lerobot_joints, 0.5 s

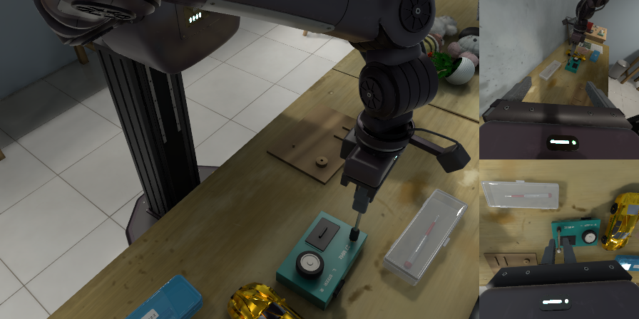R joints 122 22 -128 88 -66 30 -27, 542 -143 138, 0 0 -100, 0 -100 0, 15. L joints 48 85 -39 105 -46 47 -114, 502 251 270, 28 -88 -39, -94 -33 7, 110. Torso joints 622. Base. Camera 633 -543 619, -44 54 -72, 80 59 -5
{"right_j1.pos": 122.2, "right_j2.pos": 21.9, "right_j3.pos": -128.3, "right_j4.pos": 88.2, "right_j5.pos": -65.8, "right_j6.pos": 30.3, "right_j7.pos": -27.5, "right_grip.pos": 13, "left_j1.pos": 48.1, "left_j2.pos": 85.0, "left_j3.pos": -38.8, "left_j4.pos": 105.2, "left_j5.pos": -45.7, "left_j6.pos": 47.2, "left_j7.pos": -114.1, "left_grip.pos": 100, "t1.pos": 622.3, "forward.pos": 0.0, "left.pos": 0.0, "turn_left.pos": 0.0}

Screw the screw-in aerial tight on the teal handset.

{"right_j1.pos": 122.8, "right_j2.pos": 21.6, "right_j3.pos": -129.1, "right_j4.pos": 88.4, "right_j5.pos": -65.1, "right_j6.pos": 30.8, "right_j7.pos": -92.9, "right_grip.pos": 13, "left_j1.pos": 48.1, "left_j2.pos": 85.0, "left_j3.pos": -38.8, "left_j4.pos": 105.2, "left_j5.pos": -45.7, "left_j6.pos": 47.2, "left_j7.pos": -114.1, "left_grip.pos": 100, "t1.pos": 622.3, "forward.pos": -0.1, "left.pos": 0.0, "turn_left.pos": 0.0}
